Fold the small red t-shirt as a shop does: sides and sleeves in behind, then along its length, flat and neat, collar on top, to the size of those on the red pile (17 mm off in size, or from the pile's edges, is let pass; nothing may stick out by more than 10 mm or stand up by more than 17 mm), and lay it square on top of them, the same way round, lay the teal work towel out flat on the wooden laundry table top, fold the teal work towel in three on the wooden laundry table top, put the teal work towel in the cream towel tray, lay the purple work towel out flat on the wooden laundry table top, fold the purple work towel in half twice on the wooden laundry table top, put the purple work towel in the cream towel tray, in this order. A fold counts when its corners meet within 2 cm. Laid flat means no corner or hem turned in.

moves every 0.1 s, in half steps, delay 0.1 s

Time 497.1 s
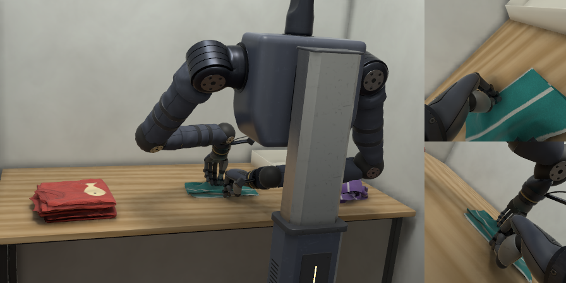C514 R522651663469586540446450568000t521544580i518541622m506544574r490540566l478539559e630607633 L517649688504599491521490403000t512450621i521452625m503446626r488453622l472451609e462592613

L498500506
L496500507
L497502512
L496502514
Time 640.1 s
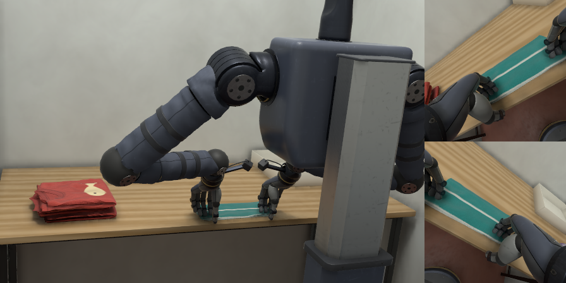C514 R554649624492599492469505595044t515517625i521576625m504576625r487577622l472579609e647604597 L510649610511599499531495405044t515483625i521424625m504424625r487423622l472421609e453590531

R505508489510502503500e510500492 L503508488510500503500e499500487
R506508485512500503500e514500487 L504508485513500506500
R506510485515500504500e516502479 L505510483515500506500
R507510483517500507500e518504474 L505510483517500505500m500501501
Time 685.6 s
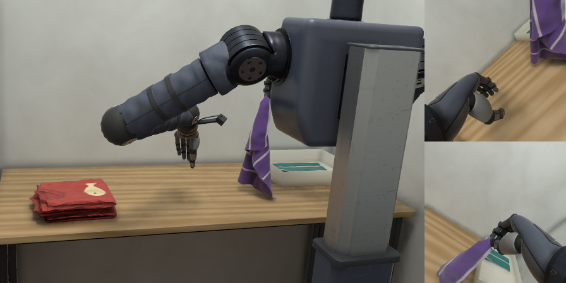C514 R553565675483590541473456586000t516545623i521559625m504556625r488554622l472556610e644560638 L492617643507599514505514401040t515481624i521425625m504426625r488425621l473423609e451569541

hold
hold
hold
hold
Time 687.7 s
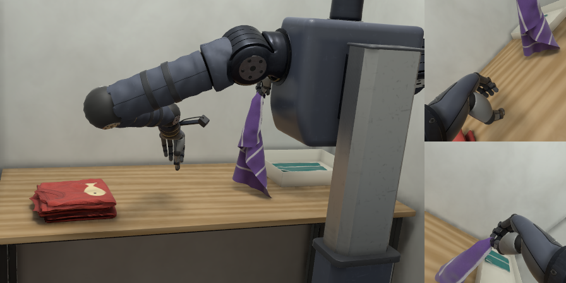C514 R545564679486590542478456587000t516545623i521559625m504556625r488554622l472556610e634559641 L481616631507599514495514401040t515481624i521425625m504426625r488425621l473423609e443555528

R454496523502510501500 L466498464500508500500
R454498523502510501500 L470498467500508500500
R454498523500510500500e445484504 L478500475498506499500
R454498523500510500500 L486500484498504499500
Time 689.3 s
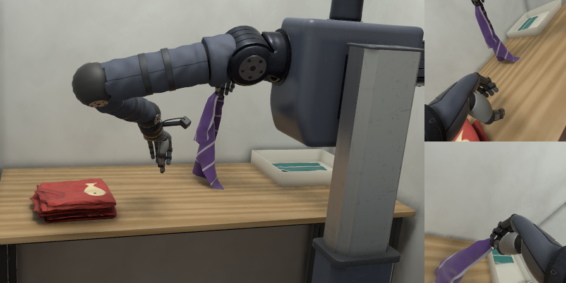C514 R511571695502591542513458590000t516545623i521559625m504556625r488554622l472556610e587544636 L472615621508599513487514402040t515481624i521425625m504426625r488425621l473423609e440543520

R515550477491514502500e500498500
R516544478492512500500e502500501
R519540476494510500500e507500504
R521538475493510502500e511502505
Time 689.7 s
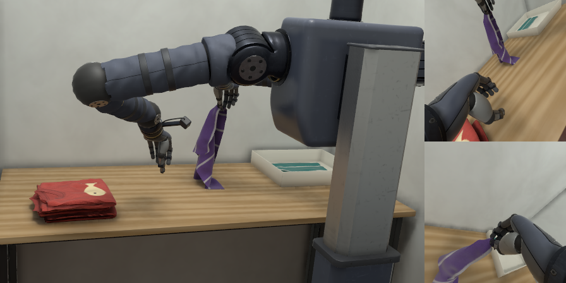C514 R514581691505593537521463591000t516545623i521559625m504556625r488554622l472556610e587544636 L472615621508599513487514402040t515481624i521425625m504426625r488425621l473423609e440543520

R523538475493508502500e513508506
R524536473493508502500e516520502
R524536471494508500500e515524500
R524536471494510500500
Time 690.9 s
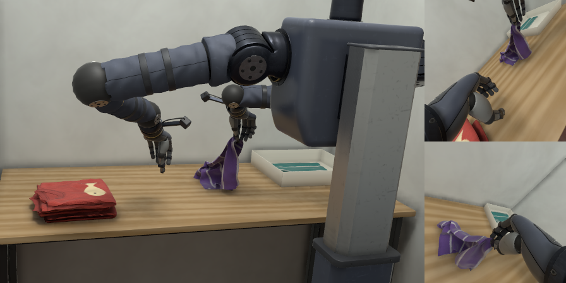C514 R530604673505597522537478590000t516545623i521559625m504556625r488554622l472556610e599557637 L472615621508599513487514402040t515481624i521425625m504426625r488425621l473423609e440543520

R519520482496504501500
R517516484496504501500e514506502
R512514487496502501500
R508510492
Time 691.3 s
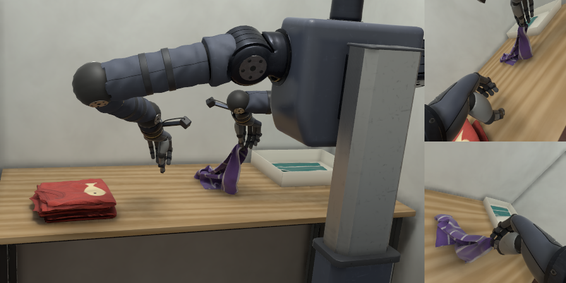C514 R534608669504598519540481590000t516545623i521559625m504556625r488554622l472556610e602560637 L472615621508599513487514402040t515481624i521425625m504426625r488425621l473423609e440543520

R508508494
hold
R502500499
hold
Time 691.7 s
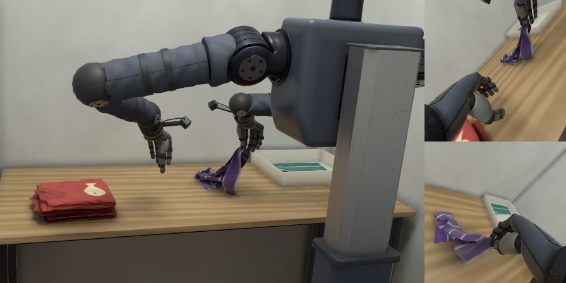C514 R536610667504598518540482590000t516545623i521559625m504556625r488554622l472556610e604561637 L472615621508599513487514402040t515481624i521425625m504426625r488425621l473423609e440543520

R500500500499502502500
hold
R500500500500500500500
hold
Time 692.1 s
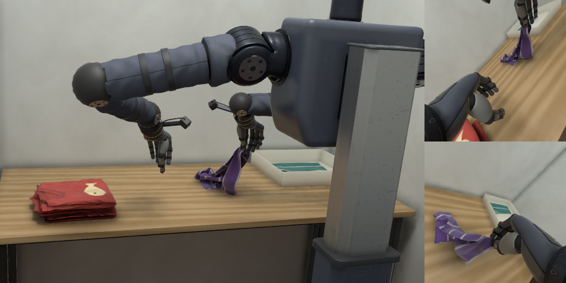C514 R536610667504598517541482590000t516545623i521559625m504556625r488554622l472556610e604561637 L472615621508599513487514402040t515481624i521425625m504426625r488425621l473423609e440543520

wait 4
R502502499
R504504499500498500500
R506508500
R508512502498496499500
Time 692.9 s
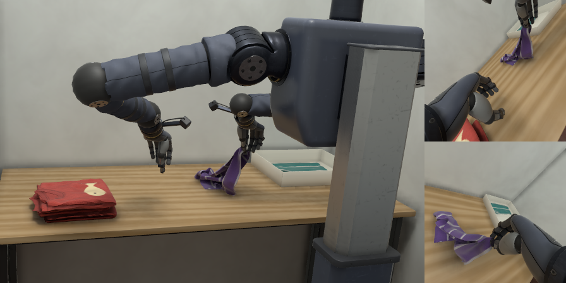C514 R536611667504598518540482590000t516545623i521559625m504556625r488554622l472556610e605561637 L472615621508599513487514402040t515481624i521425625m504426625r488425621l473423609e440543520

R512516503498496501500
R516518502498494501500
R520520503498492501500
R524520504499492502500
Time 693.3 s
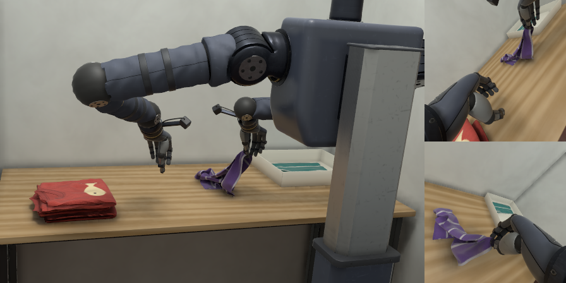C514 R539615668503599516536484592000t516545623i521559625m504556625r488554622l472556610e609563637 L472615621508599513487514402040t515481624i521425625m504426625r488425621l473423609e440543520

R528518505499490502500
R528518503499486502500
R530516504498482501500
R531514506498482501500e549492509
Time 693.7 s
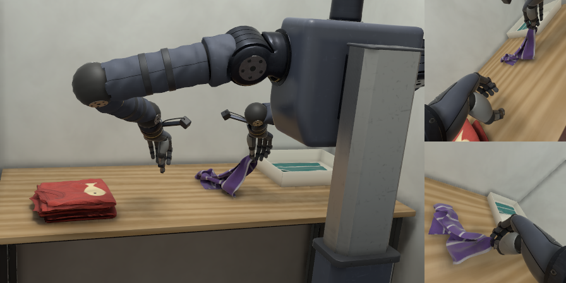C514 R544619669500599516528485595000t516545623i521559625m504556625r488554622l472556610e616564638 L472615621508599513487514402040t515481624i521425625m504426625r488425621l473423609e440543520

R533512507499484502500
R531514506499484502500
R531516506498482501500
R529516506498480501500
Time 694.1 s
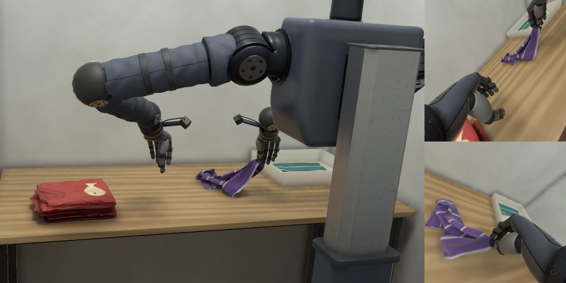C514 R552622670497599514514486598000t516545623i521559625m504556625r488554622l472556610e630563639 L472615621508599513487514402040t515481624i521425625m504426625r488425621l473423609e440543520

R529518506498480501500
R529518506498480501500
R529518508498480501500
R527518507499480502500e544486499
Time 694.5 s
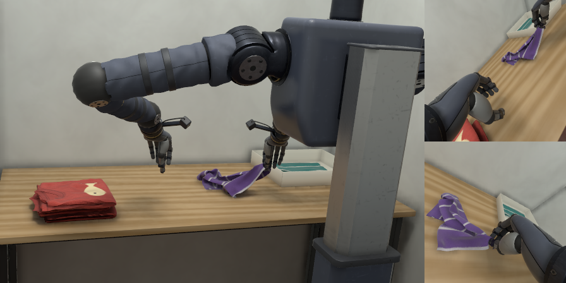C514 R558626672494599512499488599000t516545623i521559625m504556625r488554622l472556610e640561639 L472615621508599513487514402040t515481624i521425625m504426625r488425621l473423609e440543520

R527520507499478502500
R525518507498478501500
R524518504496480501500
R522518504498480501500
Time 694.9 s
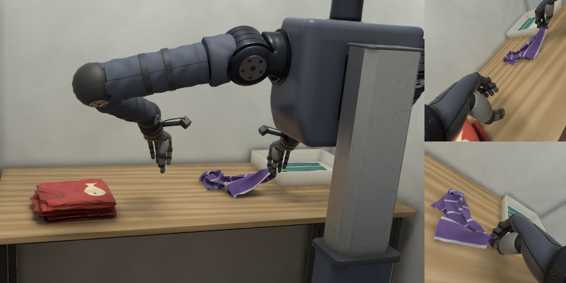C514 R562630673492599510485489598000t516545623i521559625m504556625r488554622l472556610e646559638 L472615621508599513487514402040t515481624i521425625m504426625r488425621l473423609e440543520

R521520506498478501500
R519520505498478501500
R517518505498480499500
R517516505498480499500
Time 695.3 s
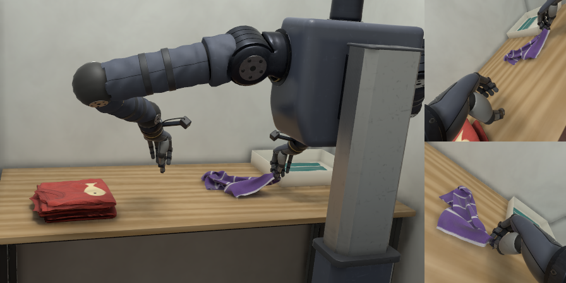C514 R567634674490599506470491595000t516545623i521559625m504556625r488554622l472556610e653558637 L472615621508599513487514402040t515481624i521425625m504426625r488425621l473423609e440543520

R515514506498482501500
R514512504498484501500
R510510503498488499500
R508508502498490499500
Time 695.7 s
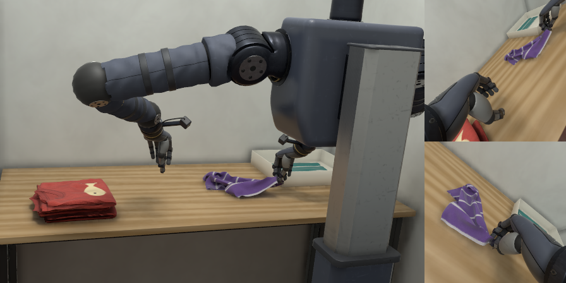C514 R570637674489599503457493590000t516545623i521559625m504556625r488554622l472556610e657556636 L472615621508599513487514402040t515481624i521425625m504426625r488425621l473423609e440543520

R504506501
R502504501500496500500
hold
hold
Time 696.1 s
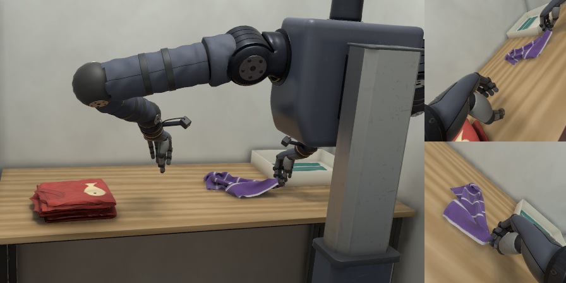C514 R571638675489599502454493588000t516545623i521559625m504556625r488554622l472556610e658555636 L472615621508599513487514402040t515481624i521425625m504426625r488425621l473423609e440543520

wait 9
Le496490505
Le494480509
L500500500e493478511
Le495482511
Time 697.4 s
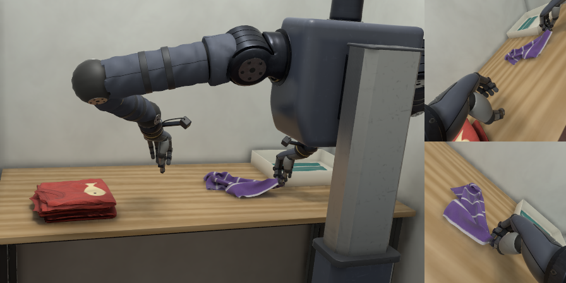C514 R570638675489599502454493588000t516545623i521559625m504556625r488554622l472556610e658555636 L472615621508599513487514402040t515481624i521425625m504426625r488425621l473423609e439539522

hold
Le495482509
R500500500
Le495482509
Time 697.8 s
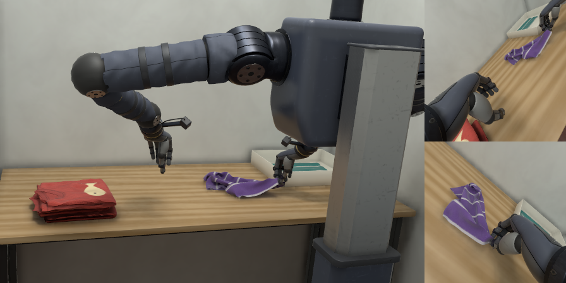C514 R570638675489599502454493588000t516545623i521559625m504556625r488554622l472556610e658555636 L472616621508599513487514402040t515481624i521425625m504426625r488425621l473423609e438537523

hold
Le497484512
L502500499t500505500i500495500m500494500r500495500l500495500
L504498501502500499500t500511500i500490500m500489500r500489500l500491500
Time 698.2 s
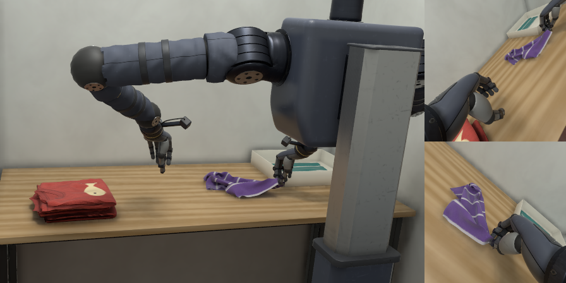C514 R570638675489599502454493588000t516545623i521559625m504556625r488554622l472556610e658555636 L472616621508599513487514402040t515481624i521425625m504426625r488425621l473423609e438534525

L508502502m500490500
L515502506502500501500
L523504508504500501500i500498500l500497500
L530504510508500500500l500498500e501514511
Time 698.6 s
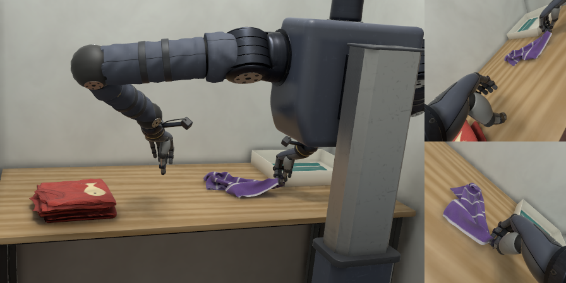C514 R570638675489599502454493588000t516545623i521559625m504556625r488554622l472556610e658555636 L474616622509599514488515402061t515491624i521416625m504415625r488414621l472414609e438535527

L538506512509500498500e502518515
L543508516509500498500
L549512519511500499500
L554512521513500497500
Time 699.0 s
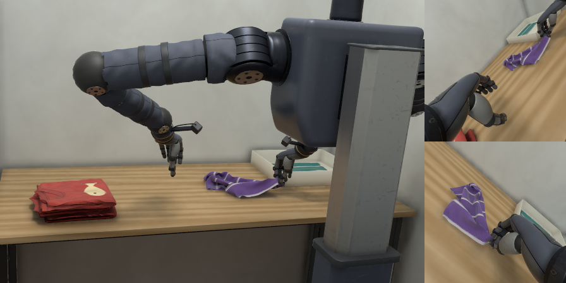C514 R570638675489599502454493588000t516545623i521559625m504556625r488554622l472556610e658555636 L482617625509597521488522403062t515492624i521415626m504415625r488414621l472412609e439541530

L558512522515498498500
L560512523515498498500
L560514523513500499500
L558514524513500499500
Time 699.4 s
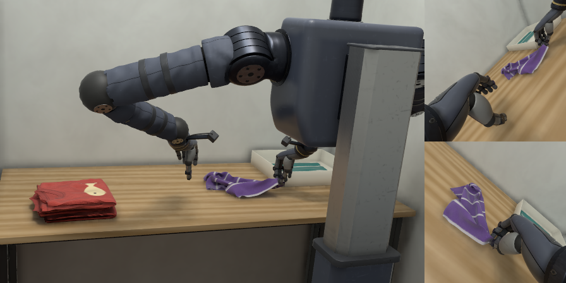C514 R570638675489599502454493588000t516545623i521559625m504556625r488554622l472556610e658555636 L495620630511595531489532406062t515492624i521415626m504415625r488414621l472412609e442553534

L558516524515500498500e525554521
L558516524515498498500
L558516524513498499500
L556516523513500499500
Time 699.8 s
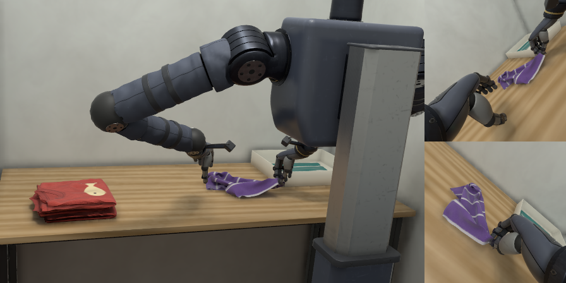C514 R570638675489599502454493588000t516545623i521559625m504556625r488554622l472556610e657555636 L508623636512591540490541410062t515492624i521415626m504415625r488414621l472412609e449565539

L556516523515500500500
L558516524515498500500
L558518524513496497500
L558518524513496497500e552554516
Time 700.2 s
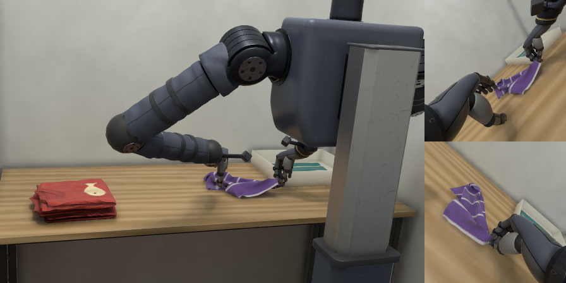C514 R570638675489599502454493588000t516545623i521559625m504556625r488554622l472556610e657555636 L520626642512586549491550414062t515492624i521415626m504415625r488414621l472412609e458578542

L558520524515496500500e554550517
L557520526515496500500
L557522526515498500500
L557522526513498499500
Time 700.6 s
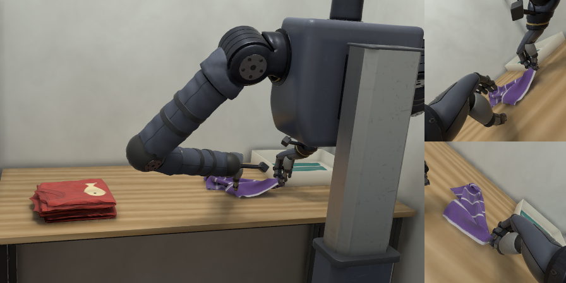C514 R570638675489599502454493588000t516545623i521559625m504556625r488554622l472556610e657555636 L532631648511581558494559420062t515492624i521415626m504415625r488414621l472412609e471589545

L555522525513496499500e564538515
L553522527515496498500e564534517
L552522529515496498500e563530521
L550524530511498499500
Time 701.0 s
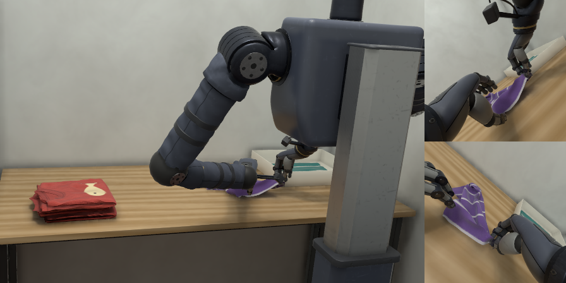C514 R570638675489599502454493588000t516545623i521559625m504556625r488554622l472556610e658555636 L544635654510574567496567426062t515492624i521415626m504415625r488414621l472412609e485596549

L549526534508498500500
L545526541508500500500
L539524546506500500500e548500552
L524518548504500499500e535492553
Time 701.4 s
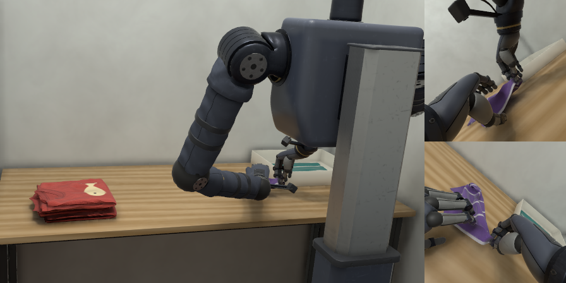C514 R571638675489599502454493588000t516545623i521559625m504556625r488554622l472556610e658555636 L554641662510569571497572431062t515492624i521415626m504415625r488414621l472412609e497598558

L510510548e529490545
L501506544e521490537
L495502540500500500500
L493500533
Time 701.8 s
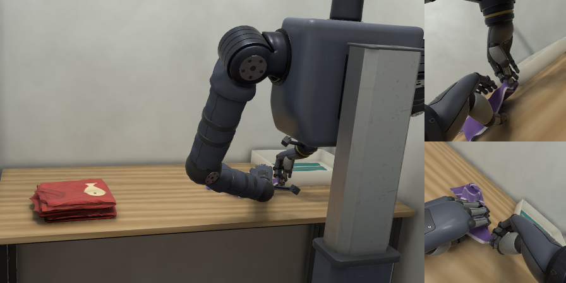C514 R571638675489599502454493588000t516545623i521559625m504556625r488554622l472556610e658555636 L557643671510568572497573432062t515492624i521415626m504415625r488414621l472412609e501597565

L495498526
L496498515
L498500508
L499500504
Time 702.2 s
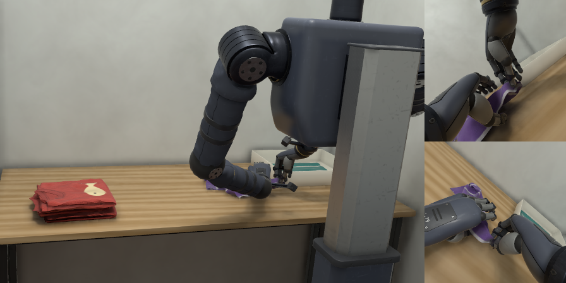C514 R571638675489599502454493588000t516545623i521559625m504556625r488554622l472556610e658555636 L556643677510568573497573432062t515492624i521415626m504415625r488414621l472412609e503595569

hold
hold
hold
L498498499
L494496498
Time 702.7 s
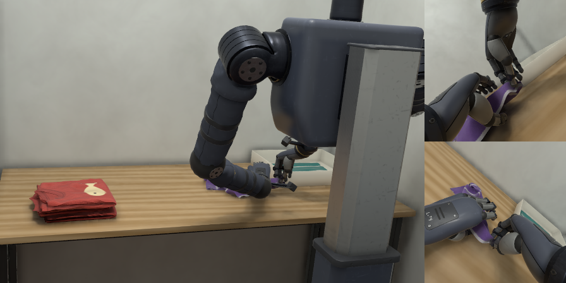C514 R571638675489599502454493588000t516546623i521559625m504556625r488554622l472556610e658555636 L555643678510568573497573432062t515492624i521415626m504415625r488414621l472412609e503595570

L490494497
L486494496
L485492496
L483490495500498500500
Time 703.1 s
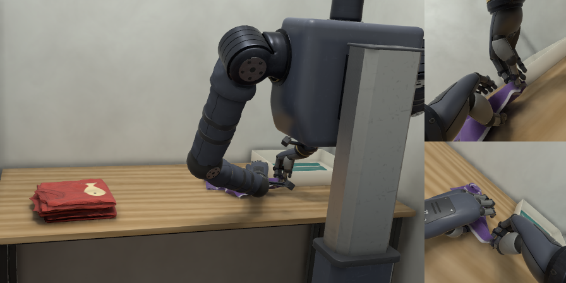C514 R571638675489599502454493588000t516546623i521559625m504556625r488554622l472556610e658555636 L553641677510568573497573432062t515492624i521415626m504415625r488414621l472412609e501595568

L481488495
L478490496500496500500
L480490497502496501500
L479492494500496500500
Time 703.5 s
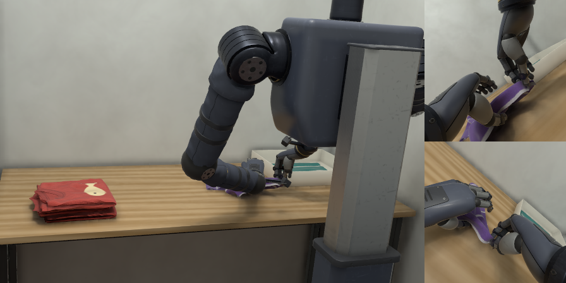C514 R570638675489599502454493588000t516546623i521559625m504556625r488554622l472556610e658555636 L549639676508568573499573432062t515492624i521415626m504415625r488414621l472412609e498595566

L479492494500496500500
L479492494500496500500
L479494494500496500500
L479496494500496500500
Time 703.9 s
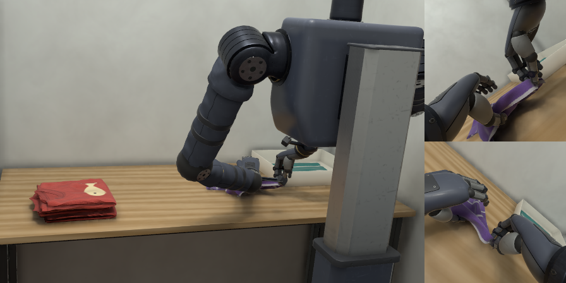C514 R570638675489599502454493588000t516546623i521559625m504556625r488554622l472556610e658555636 L544638675506568573501573432062t515492624i521415626m504415625r488414621l472412609e494595563

L479496494500496500500
L479496494500496500500
L479494494500496500500
L479496494
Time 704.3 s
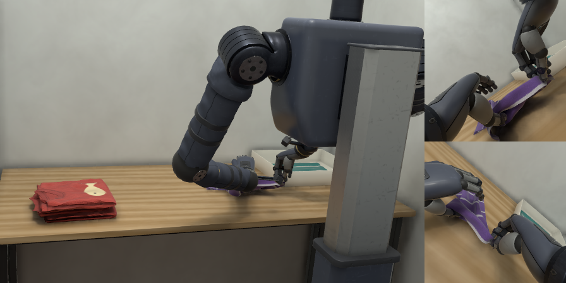C514 R570638675489599502454493588000t516546623i521559625m504556625r488554622l472556610e658555636 L540637674504568573503573432062t515492624i521415626m504415625r488414621l472412609e492595562

L481496495500498500500
L485498496502498501500
L490498497502498501500
L494500498500498500500
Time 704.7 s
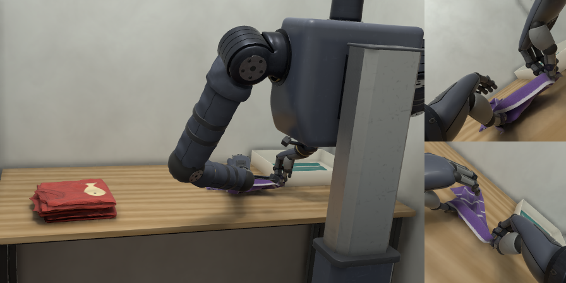C514 R570638675489599502454493588000t516546623i521559625m504556625r488554622l472556610e658555636 L536636673503568574504574432062t515492624i521415626m504415625r488414621l472412609e490595560

L496500499
hold
hold
hold
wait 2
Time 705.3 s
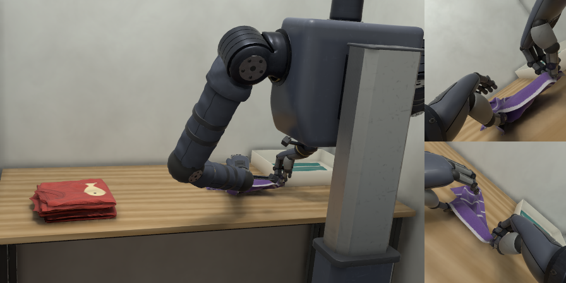C514 R570638675489599502454493588000t516546623i521559625m504556625r488554622l472556610e658555636 L535636673502568573504573432062t515492624i521415626m504415625r488414621l472412609e490595560

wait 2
L498500499
L494498500
L488498499500498500500e491496502
L485498500
L485498500500498500500
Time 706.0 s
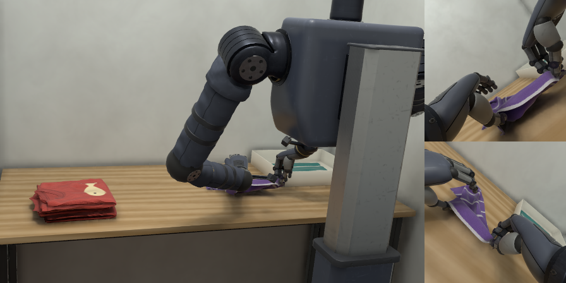C514 R571638675489599502454493588000t516546623i521559625m504556625r488554622l472556610e658555636 L533636672502568573505573432062t515492624i521415626m504415625r488414621l472412609e489595560

L485496500500496500500
L486498498
L486498498500498500500
L488498499
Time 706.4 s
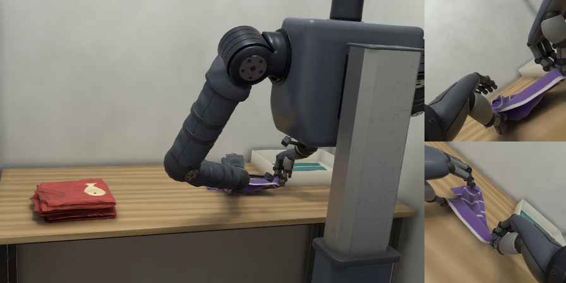C514 R571638675489599502454493588000t516546623i521559625m504556625r488554622l472556610e658555636 L530636672500568573506573432062t515492624i521415626m504415625r488414621l472412609e487594559

L492500500
L496500501
hold
hold
